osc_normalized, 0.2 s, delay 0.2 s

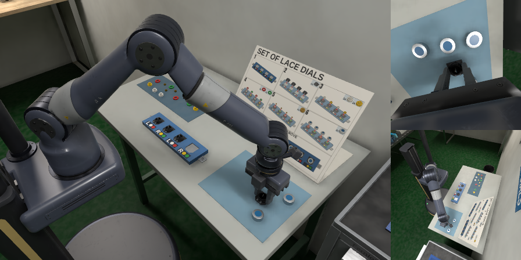R 424 -422 24, 1 1 -100, 1 -100 -1, 31. Base. Camera -6 -703 710, 45 61 -65, 77 -63 -6

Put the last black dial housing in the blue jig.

[-0.014, 0.213, 0.102, 0.000, 0.000, 0.000, 0.51, 0.000, 0.000, 0.000]
